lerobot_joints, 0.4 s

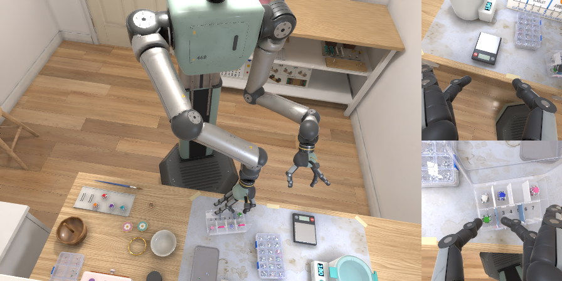R joints 73 -8 -118 64 -65 -27 -92, 545 35 58, 34 -16 -93, -22 -97 9, 33, tips 0 -26 145, 23 98 134, 0 24 147, -23 97 134. L joints -1 -7 33 113 -67 -68 116, 521 301 148, 59 -11 -80, -17 -98 0, 75, tips 0 48 145, 23 -102 130, 0 -45 146, -23 -102 130. Torso joints 841. Base. Camera 910 -250 1159, -54 19 -82, 23 97 7
{"right_j1.pos": 73.0, "right_j2.pos": -8.4, "right_j3.pos": -117.6, "right_j4.pos": 64.3, "right_j5.pos": -64.7, "right_j6.pos": -26.8, "right_j7.pos": -91.6, "right_grip.pos": 26, "right_thumb_x.pos": 0.0, "right_thumb_y.pos": -26.4, "right_thumb_z.pos": 145.3, "right_index_x.pos": 23.0, "right_index_y.pos": 97.5, "right_index_z.pos": 133.6, "right_middle_x.pos": 0.0, "right_middle_y.pos": 24.4, "right_middle_z.pos": 146.6, "right_ring_x.pos": -23.0, "right_ring_y.pos": 96.7, "right_ring_z.pos": 134.3, "left_j1.pos": -0.9, "left_j2.pos": -6.7, "left_j3.pos": 33.2, "left_j4.pos": 113.3, "left_j5.pos": -67.3, "left_j6.pos": -68.3, "left_j7.pos": 116.1, "left_grip.pos": 60, "left_thumb_x.pos": 0.0, "left_thumb_y.pos": 47.6, "left_thumb_z.pos": 144.9, "left_index_x.pos": 23.0, "left_index_y.pos": -101.6, "left_index_z.pos": 130.1, "left_middle_x.pos": 0.0, "left_middle_y.pos": -45.4, "left_middle_z.pos": 146.5, "left_ring_x.pos": -23.0, "left_ring_y.pos": -101.6, "left_ring_z.pos": 130.1, "t1.pos": 841.1, "forward.pos": 0.0, "left.pos": 0.0, "turn_left.pos": 0.0}

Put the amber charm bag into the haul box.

{"right_j1.pos": 76.4, "right_j2.pos": 3.5, "right_j3.pos": -116.3, "right_j4.pos": 82.1, "right_j5.pos": -69.2, "right_j6.pos": -31.1, "right_j7.pos": -82.1, "right_grip.pos": 26, "right_thumb_x.pos": 0.0, "right_thumb_y.pos": -26.4, "right_thumb_z.pos": 145.2, "right_index_x.pos": 23.0, "right_index_y.pos": 101.3, "right_index_z.pos": 130.1, "right_middle_x.pos": 0.0, "right_middle_y.pos": 25.0, "right_middle_z.pos": 146.5, "right_ring_x.pos": -23.0, "right_ring_y.pos": 103.0, "right_ring_z.pos": 129.3, "left_j1.pos": -0.9, "left_j2.pos": -6.8, "left_j3.pos": 33.2, "left_j4.pos": 113.3, "left_j5.pos": -67.3, "left_j6.pos": -68.3, "left_j7.pos": 116.1, "left_grip.pos": 60, "left_thumb_x.pos": 0.0, "left_thumb_y.pos": 47.0, "left_thumb_z.pos": 144.9, "left_index_x.pos": 23.0, "left_index_y.pos": -103.1, "left_index_z.pos": 128.7, "left_middle_x.pos": 0.0, "left_middle_y.pos": -45.4, "left_middle_z.pos": 146.4, "left_ring_x.pos": -23.0, "left_ring_y.pos": -103.1, "left_ring_z.pos": 128.7, "t1.pos": 841.1, "forward.pos": 0.0, "left.pos": 0.0, "turn_left.pos": 0.0}
